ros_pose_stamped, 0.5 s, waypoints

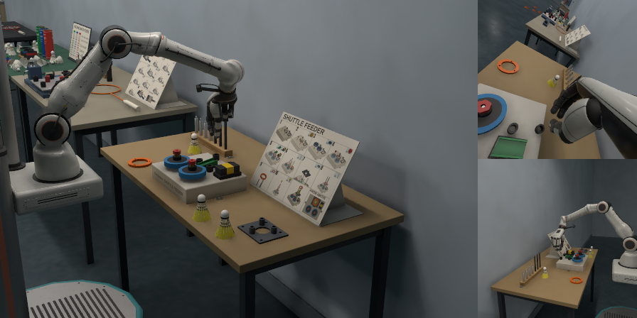R 666 -45 167, -3 -2 -100, 27 96 -3, 11, tips 22 53 174, 33 86 177, 9 86 176, -14 57 91, -30 56 82. Base. Camera -409 -1990 875, 49 80 -35, 86 -52 0
pose: {position: {x: 0.6660, y: -0.0453, z: 0.1675}, orientation: {x: -0.138, y: -0.990, z: 0.013, w: 0.013}}
gripper: {position: 0.0114}
thumb: {thumb_x: 0.0223, thumb_y: 0.0532, thumb_z: 0.1738}
index: {index_x: 0.0327, index_y: 0.0862, index_z: 0.1765}
middle: {middle_x: 0.0089, middle_y: 0.0856, middle_z: 0.1760}
ring: {ring_x: -0.0139, ring_y: 0.0569, ring_z: 0.0910}
little: {little_x: -0.0301, little_y: 0.0560, little_z: 0.0821}
base: {forward: 0.0000, left: 0.0000, turn_left: 0.000}

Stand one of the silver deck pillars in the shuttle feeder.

pose: {position: {x: 0.7248, y: 0.1432, z: 0.1678}, orientation: {x: -0.277, y: -0.961, z: 0.006, w: 0.002}}
gripper: {position: 0.0277}
thumb: {thumb_x: 0.0215, thumb_y: 0.0416, thumb_z: 0.1771}
index: {index_x: 0.0333, index_y: 0.0915, index_z: 0.1787}
middle: {middle_x: 0.0089, middle_y: 0.0909, middle_z: 0.1781}
ring: {ring_x: -0.0139, ring_y: 0.0570, ring_z: 0.0943}
little: {little_x: -0.0301, little_y: 0.0560, little_z: 0.0841}
base: {forward: 0.0000, left: 0.0001, turn_left: 0.000}
